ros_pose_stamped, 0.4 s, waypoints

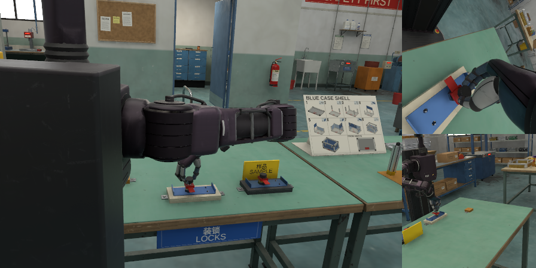R 463 -187 68, 23 -4 -97, -49 86 -15, 18, tips 13 23 104, 20 53 105, 5 54 105, -8 36 47, -18 35 42. Base. Camera -447 -227 504, 95 1 -30, 3 -100 5
pose: {position: {x: 0.4632, y: -0.1873, z: 0.0676}, orientation: {x: -0.259, y: 0.959, z: -0.051, w: 0.106}}
gripper: {position: 0.0182}
thumb: {thumb_x: 0.0128, thumb_y: 0.0230, thumb_z: 0.1041}
index: {index_x: 0.0204, index_y: 0.0534, index_z: 0.1053}
middle: {middle_x: 0.0054, middle_y: 0.0541, middle_z: 0.1048}
ring: {ring_x: -0.0081, ring_y: 0.0362, ring_z: 0.0466}
little: {little_x: -0.0182, little_y: 0.0348, little_z: 0.0425}
base: {forward: 0.0000, left: 0.0000, turn_left: 0.000}

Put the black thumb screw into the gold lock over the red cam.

pose: {position: {x: 0.4615, y: -0.1876, z: 0.0664}, orientation: {x: -0.260, y: 0.962, z: -0.038, w: 0.080}}
gripper: {position: 0.0033}
thumb: {thumb_x: 0.0142, thumb_y: 0.0370, thumb_z: 0.1001}
index: {index_x: 0.0189, index_y: 0.0456, index_z: 0.1027}
middle: {middle_x: 0.0052, middle_y: 0.0489, middle_z: 0.1029}
ring: {ring_x: -0.0082, ring_y: 0.0364, ring_z: 0.0463}
little: {little_x: -0.0177, little_y: 0.0340, little_z: 0.0433}
